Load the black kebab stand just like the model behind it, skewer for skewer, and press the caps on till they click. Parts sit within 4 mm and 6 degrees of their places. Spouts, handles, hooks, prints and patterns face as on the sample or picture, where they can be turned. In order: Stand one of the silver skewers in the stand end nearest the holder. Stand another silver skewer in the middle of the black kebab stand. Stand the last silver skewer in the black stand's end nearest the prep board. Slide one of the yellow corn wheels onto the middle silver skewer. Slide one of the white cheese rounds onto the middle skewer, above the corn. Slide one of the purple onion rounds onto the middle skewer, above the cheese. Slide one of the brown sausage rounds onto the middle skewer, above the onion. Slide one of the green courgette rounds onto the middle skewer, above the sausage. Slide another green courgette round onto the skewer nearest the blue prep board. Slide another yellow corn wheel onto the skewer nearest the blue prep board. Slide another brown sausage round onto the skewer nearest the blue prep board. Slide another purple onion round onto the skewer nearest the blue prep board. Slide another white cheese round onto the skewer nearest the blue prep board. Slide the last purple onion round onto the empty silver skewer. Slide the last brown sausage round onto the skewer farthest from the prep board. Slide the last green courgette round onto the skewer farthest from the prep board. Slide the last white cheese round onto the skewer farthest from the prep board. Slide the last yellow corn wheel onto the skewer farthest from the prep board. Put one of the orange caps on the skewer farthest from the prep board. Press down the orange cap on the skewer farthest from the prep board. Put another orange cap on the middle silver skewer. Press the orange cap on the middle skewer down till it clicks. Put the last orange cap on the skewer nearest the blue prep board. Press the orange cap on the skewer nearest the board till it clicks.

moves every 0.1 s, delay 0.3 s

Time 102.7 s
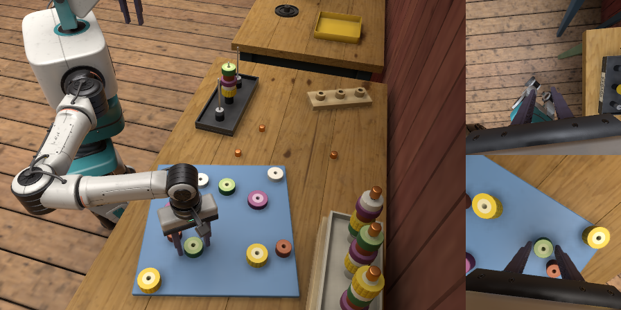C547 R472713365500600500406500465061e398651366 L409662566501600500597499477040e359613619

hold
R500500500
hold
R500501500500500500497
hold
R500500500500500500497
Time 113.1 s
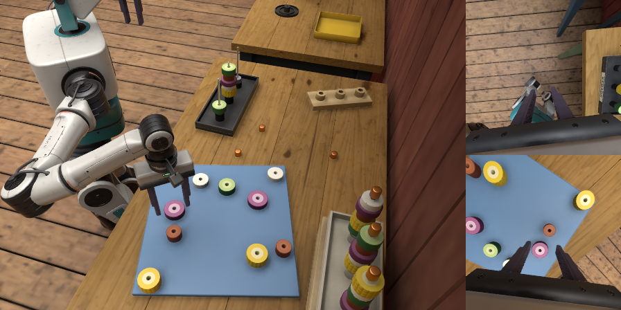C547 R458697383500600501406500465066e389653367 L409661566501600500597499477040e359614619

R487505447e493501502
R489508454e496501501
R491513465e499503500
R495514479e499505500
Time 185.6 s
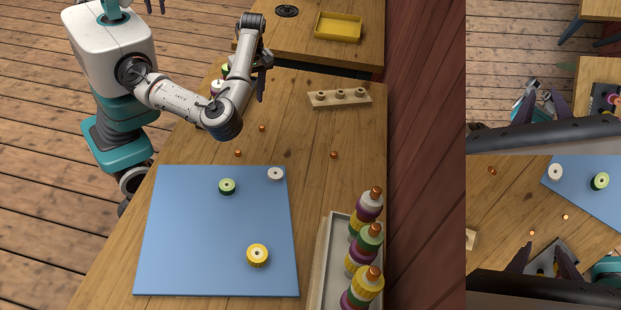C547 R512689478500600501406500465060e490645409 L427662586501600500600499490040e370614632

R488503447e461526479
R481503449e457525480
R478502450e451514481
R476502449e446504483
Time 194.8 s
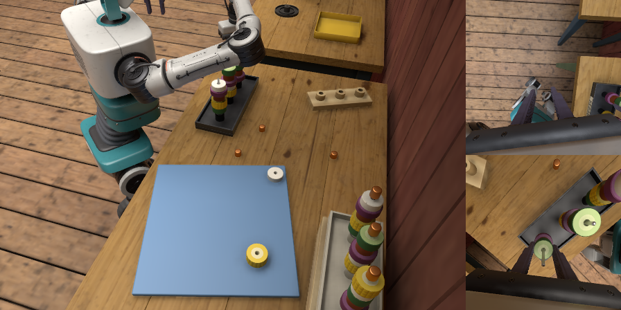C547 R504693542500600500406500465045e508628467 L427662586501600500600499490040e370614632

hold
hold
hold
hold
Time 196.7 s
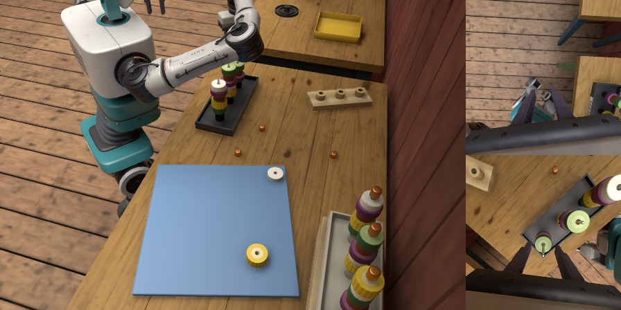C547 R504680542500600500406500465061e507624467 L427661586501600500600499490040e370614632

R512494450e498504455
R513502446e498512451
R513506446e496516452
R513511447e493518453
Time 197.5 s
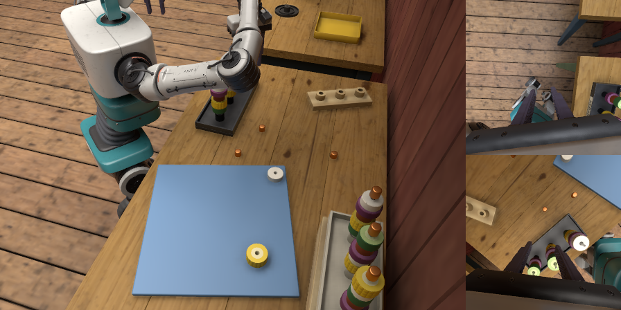C547 R512671505500600501406501465061e502626436 L427661586501600500600499490040e370614632

R512524451
R512525451
R511524451
R511522451
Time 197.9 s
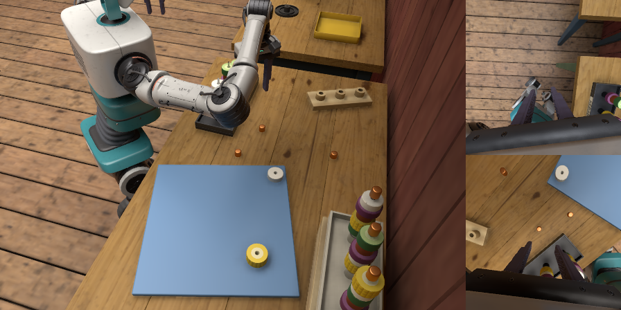C547 R517681483500600501406500465061e496638418 L427662586501600500600499490040e370614632

R512520450
R513518449
R513515448
R513511447e477517488
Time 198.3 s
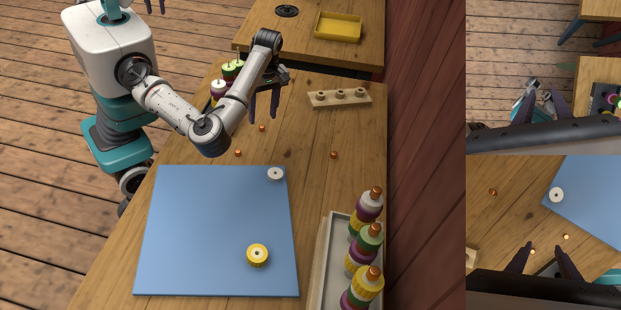C547 R522691461500600501406500465061e485649404 L427661586501600500600499490040e370614632

R512509448
R510512457
R508516467
R506514481
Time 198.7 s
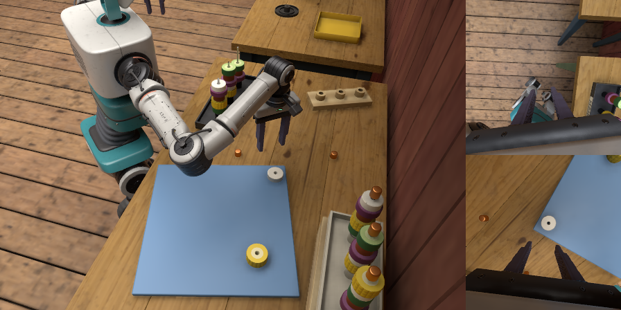C547 R528697438500600501406500465061e474657396 L427662586501600500600499490040e370614632

R502511493
R500507500
R500504501
hold
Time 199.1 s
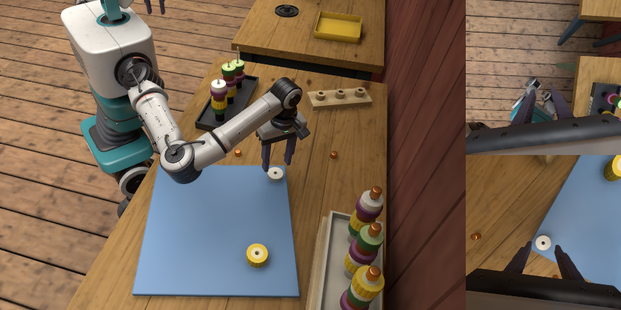C547 R531703426500600501406500465061e468660393 L427661586501600500600499490040e370614632

hold
hold
R501509501
R501518501
R500521500
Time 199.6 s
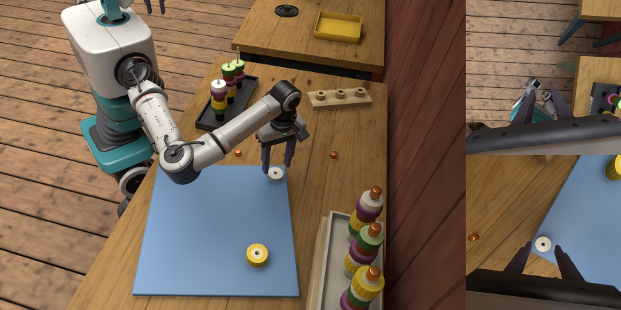C547 R530705426500600500406500465061e467661393 L427661586501600500600499490040e370614632

R500519500
R500511500
hold
hold
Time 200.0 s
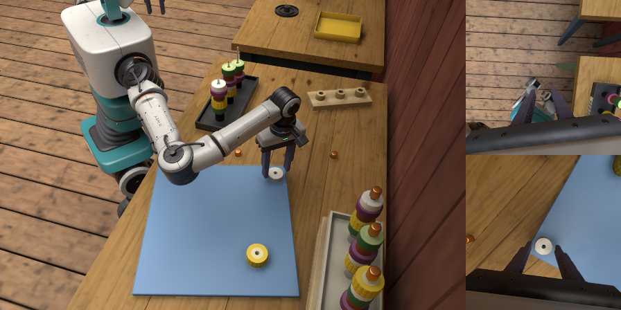C547 R531711427500600500406500465061e466661392 L427661586501600500600499490040e370614632

R500500500500500500496
hold
hold
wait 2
R500500501500500500496
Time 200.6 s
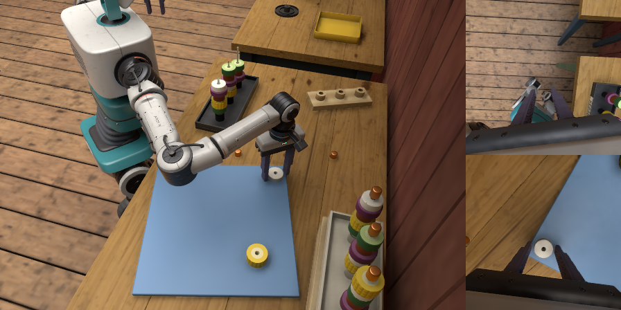C547 R531714426500600500406500465061e466661392 L427661586501600500600499490040e370614632

hold
R500501500500500500496
hold
R500500500500500500496
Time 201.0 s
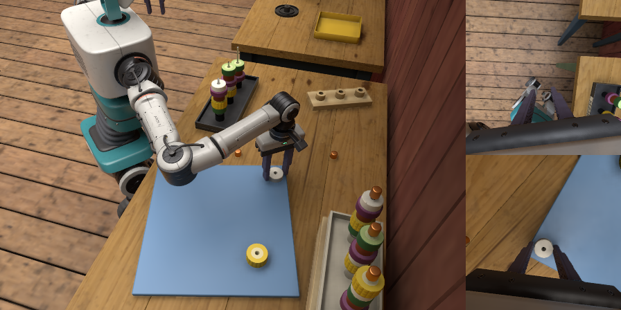C547 R531714427500600500406500465053e466661392 L427661586501600500600499490040e370614632

hold
hold
R500500500500500500496
hold
hold
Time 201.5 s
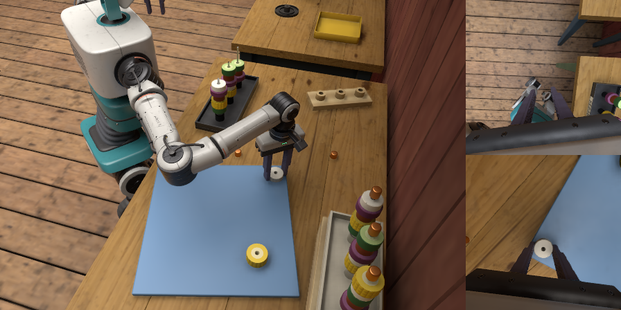C547 R531714427500600500406500465046e466661392 L427661586501600500600499490040e370614632

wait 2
R500499500
R500496500
R500487500e503504502
R499477503e506502503
R496469516
R492467530
R490474542
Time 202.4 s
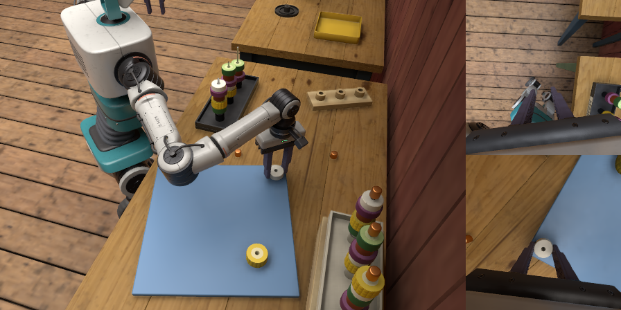C547 R531710427500600500406500465046e466662392 L427661586501600500600499490040e370614632

R488483550
R488486552
R488484552
R488481551
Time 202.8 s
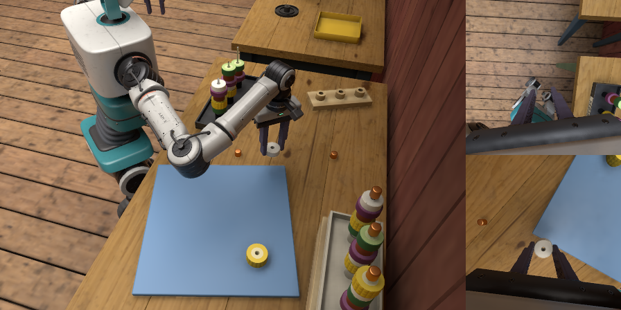C547 R528699438500600500406500465046e472658395 L427662586501600500600499490040e370614632

R488479550
R488478549
R488477549
R488476548e522472532
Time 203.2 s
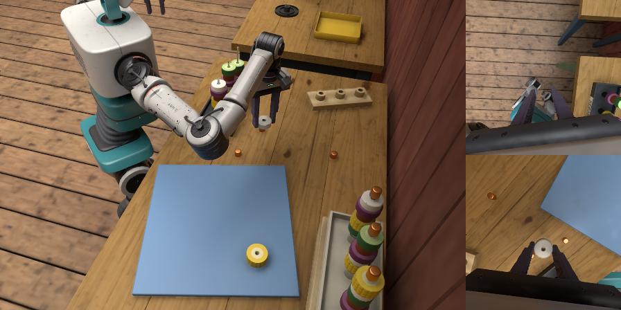C547 R522690464500600499406500465046e483650403 L427662586501600500600499490040e370614632

R489476548e519471534
R489475548e517472537
R488476549
R488477549
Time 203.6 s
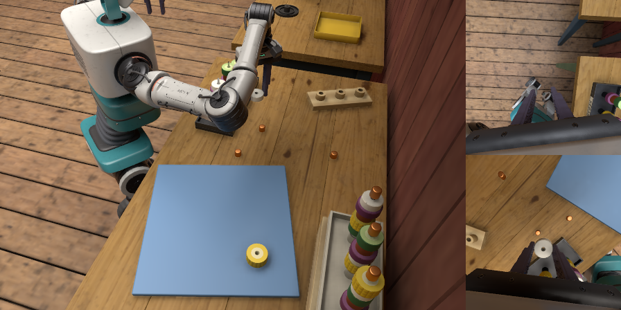C547 R517680485500600499406500465046e495639416 L427662586501600500600499490040e370614632

R488480549
R488482551
R488485552e503479547
R488488552e499480547
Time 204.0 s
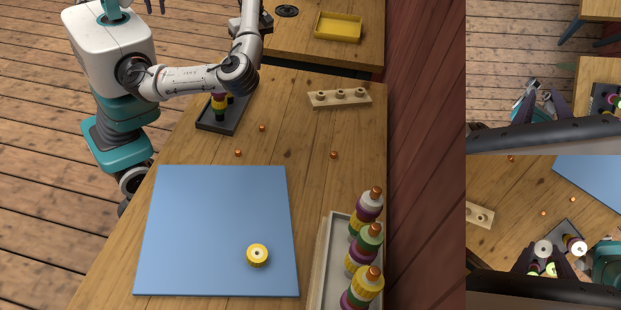C547 R513671504500600499406500465046e502627434 L427661586501600500600499490040e370614632

R488491551
R489498544
R492504535
R496508520
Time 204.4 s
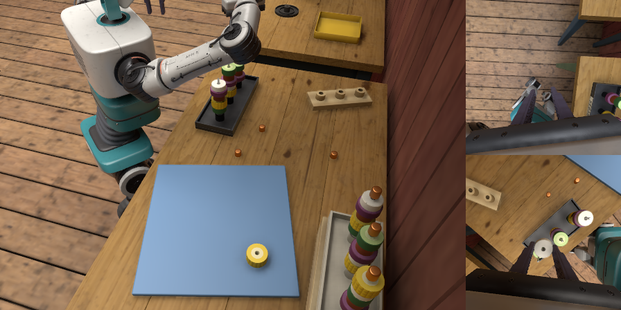C547 R507664526500600499406500465046e503618455 L427662586501600500600499490040e370614632

R499509507
R500507501
R500504499
hold
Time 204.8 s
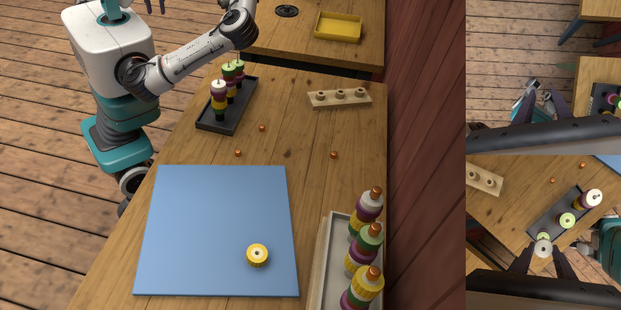C547 R504665542500600500406500465046e503616469 L427662586501600500600499490040e370614632

hold
hold
R500508500
R500517500
R500523500
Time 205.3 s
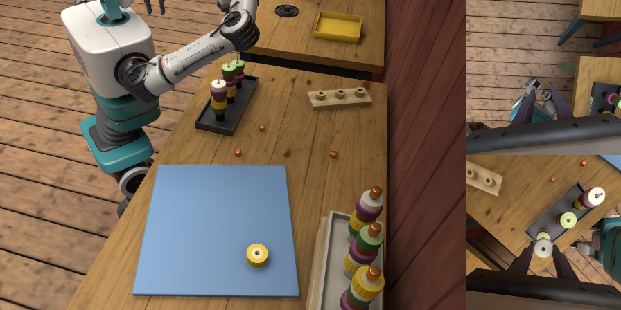C547 R504667542500600500406500465046e503617469 L427661586501600500600499490040e370614632

R500527500
R500532500
R500535500e505511497
R501530500
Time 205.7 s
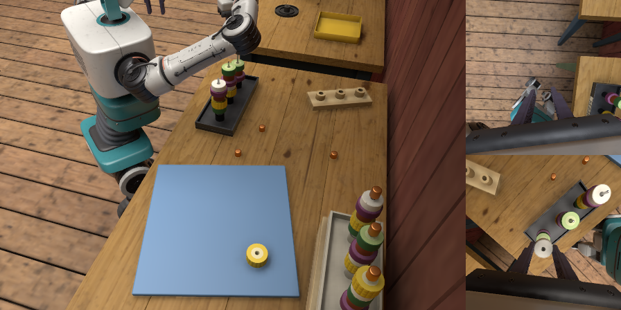C547 R504673542500600500406500465046e505620468 L427661586501600500600499490040e370614632

R500521500
R500510500
R500506500
hold
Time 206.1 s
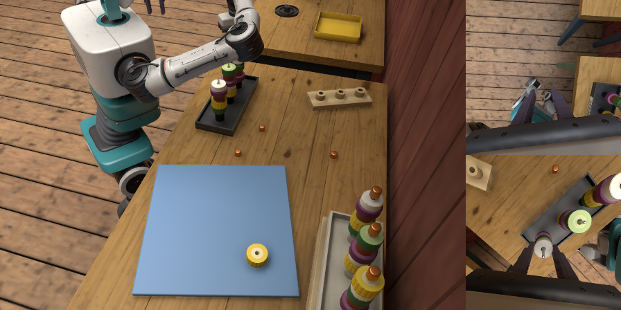C547 R504686542500600500406500465046e507625467 L427662586501600500600499490040e370614632

hold
R500503500500500500510
R500501500500500500514
R500500500
hold
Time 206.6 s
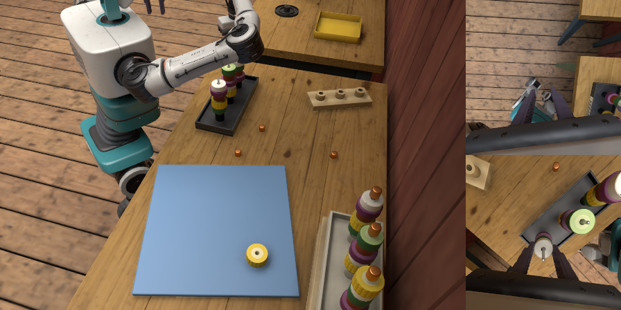C547 R504688542500600500406500465046e507625467 L426662586501600500600499490040e370614632

hold
R500497500
R500488500
R500476500500500500505
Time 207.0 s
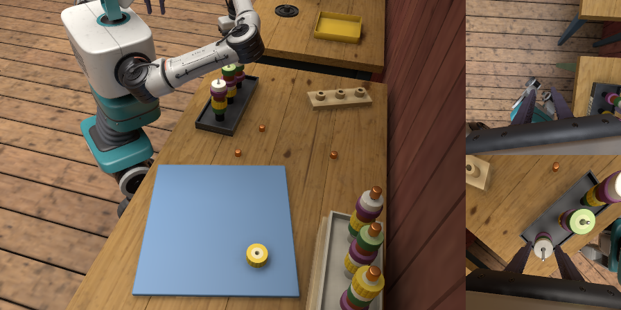C547 R504688542500600500406500465060e507625467 L427662586501600500600499490040e370614632

R501461498
R502453493
R506465476
R511483458
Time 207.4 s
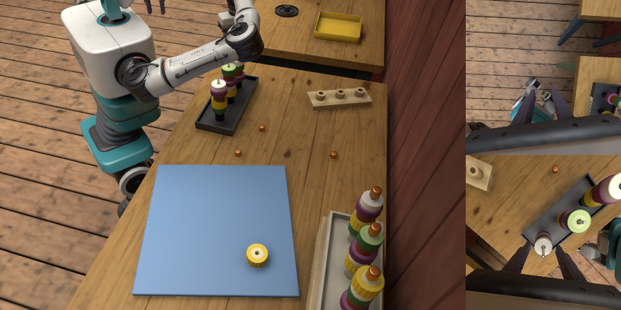C547 R504683542500600500406500465065e506623467 L427661586501600500600499490040e370614632

R514495448e499505453
R515500446499501500500e497509451
R514505447e495513452
R514510448
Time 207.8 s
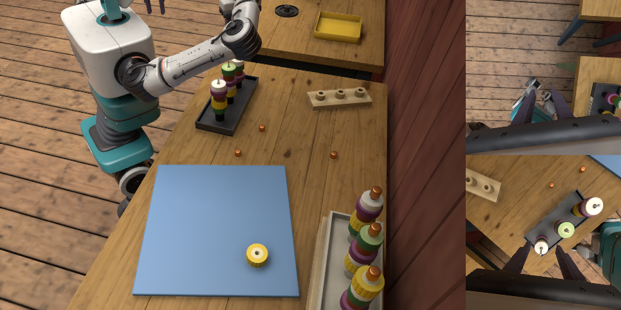C547 R506668532500600501406501465065e505620459 L426662586501600500600499490040e370614632

R514516449499501501500
R514520449
R513523451499501500500
R513524452
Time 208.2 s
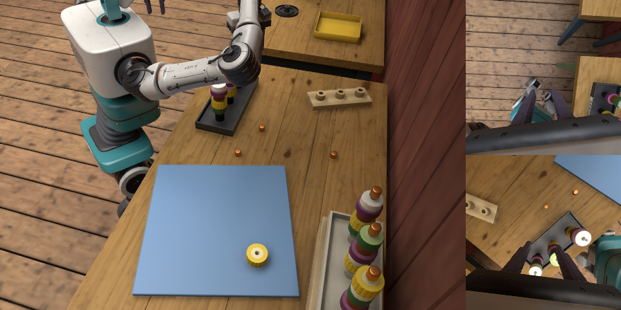C547 R512670509501600501406501466065e502625437 L427662586501600500600499490040e370614632

R513524451
R512524451500501500500
R509524451
R507524451499501500500
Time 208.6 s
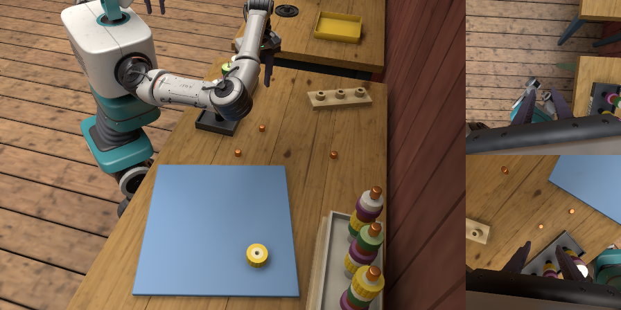C547 R518680487500600500406500467065e497637419 L427661586501600500600499490040e370614632

R502520450
R498517448
R496511446
R495507445500501500500e468524483
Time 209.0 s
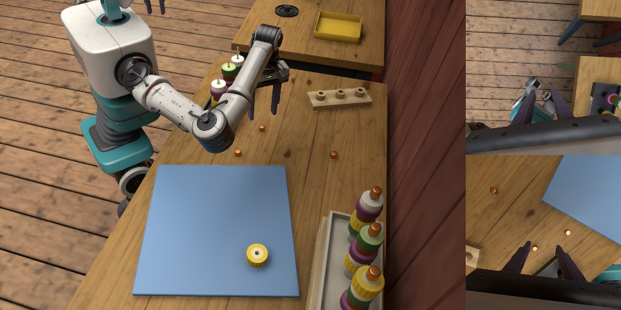C547 R522690465500600501405500468065e486649404 L427661586501600500600499490040e370614632

R495504445e467518484
R496502446499501500500e468507486
R496501444e469501488
R495501445499501500500e471498490
